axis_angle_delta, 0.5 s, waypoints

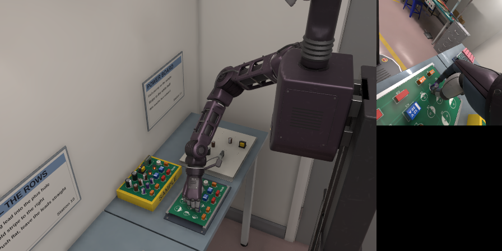R 336 -1 840, -3 0 -100, -15 99 1, 4, tips 13 27 104, 13 48 106, 5 38 53, -8 35 47, -18 35 43. Base. Camera 63 790 1792, 29 -76 -59, -94 -33 -3

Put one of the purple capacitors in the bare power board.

position: 0.0 0.0 0.0; gripper: 1.6; thumb: 0.0 -0.7 0.0; index: -0.1 1.0 0.0; middle: 0.0 0.0 0.5; ring: 0.0 -0.2 0.6; little: 0.0 -0.1 0.3
